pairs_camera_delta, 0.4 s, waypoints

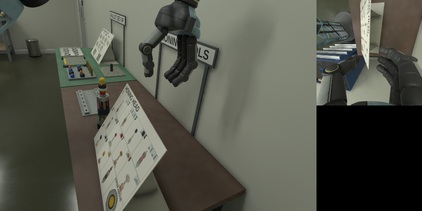R 11 -92 536, -31 88 37, 89 13 44, 49, tips 0 -38 176, 30 35 178, 0 35 178, -30 35 178. Camera 580, 9 -87 -48

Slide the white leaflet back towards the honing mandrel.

position x=+0 y=+2 z=+1 rotation rx=+0.0 ry=+0.0 rz=+0.1 grip=+1 thumb thumb_x=+0 thumb_y=+0 thumb_z=+0 index index_x=+0 index_y=+0 index_z=+0 middle middle_x=+0 middle_y=+0 middle_z=+0 ring ring_x=+0 ring_y=+0 ring_z=+0
